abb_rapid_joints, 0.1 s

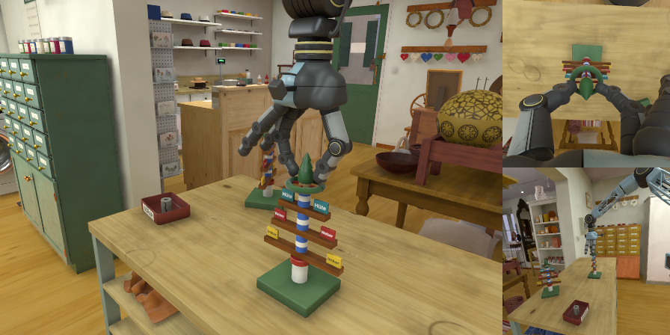R joints 82 43 40 93 -33 56 -98, 465 -586 250, -1 0 -100, 40 92 -1, 33, tips 0 -29 176, 30 124 157, 0 27 178, -30 124 157. Torso joints 632. Camera -91 -700 431, 89 34 -31, 37 -93 1
MoveAbsJ [82.5,42.8,40.3,93.4,-32.6,56.1,-97.6], vmax, fine, tool0;
g_MoveTo 32.8;
Set_thumb [0.0,-29.3,175.8];
Set_index [30.3,124.5,156.7];
Set_middle [0.0,26.8,178.0];
Set_ring [-30.3,124.5,157.0];
Set_torso [631.7];

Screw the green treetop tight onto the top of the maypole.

MoveAbsJ [82.9,43.1,41.0,93.3,-33.2,56.3,-100.8], vmax, fine, tool0;
g_MoveTo 23.1;
Set_thumb [0.0,-24.3,175.8];
Set_index [30.3,124.5,156.6];
Set_middle [0.0,21.8,178.0];
Set_ring [-30.3,125.1,157.4];
